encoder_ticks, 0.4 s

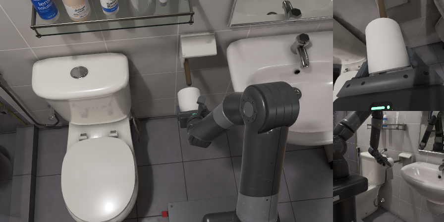R joints 100 39 23 137 21 -46 -21, 124 -528 332, 0 -75 -66, -100 -1 1, 89. Camera 261 -33 1511, -3 -38 -92, -99 10 -1
3185,2491,2310,3605,2292,1522,1805,89

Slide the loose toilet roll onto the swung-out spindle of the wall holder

3185,2491,2309,3606,2292,1522,1804,86
